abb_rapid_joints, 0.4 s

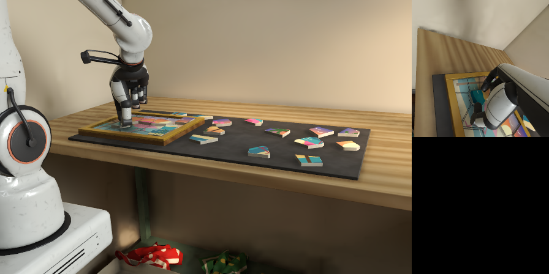R joints 5 -6 130 34 45 -91, 507 75 25, -1 1 -100, 74 67 0, 25, tips 24 35 155, 24 98 157, 9 64 89, -14 61 80, -31 59 72. Torso joints 358. Camera -385 -569 309, 88 38 -29, 39 -92 -3
MoveAbsJ [5.2,-5.5,129.6,33.9,45.2,-90.8], vmax, fine, tool0;
g_MoveTo 25.0;
Set_thumb [23.9,34.6,155.0];
Set_index [23.6,97.9,156.8];
Set_middle [8.8,63.9,88.5];
Set_ring [-14.1,60.5,79.6];
Set_little [-31.1,59.3,72.1];
Set_torso [358.4];

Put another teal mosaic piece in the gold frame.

MoveAbsJ [5.2,-5.4,129.8,34.2,45.0,-91.0], vmax, fine, tool0;
g_MoveTo 27.3;
Set_thumb [23.8,32.6,155.2];
Set_index [23.7,99.9,157.1];
Set_middle [8.8,63.3,88.8];
Set_ring [-14.3,60.3,79.7];
Set_little [-30.5,59.3,72.0];
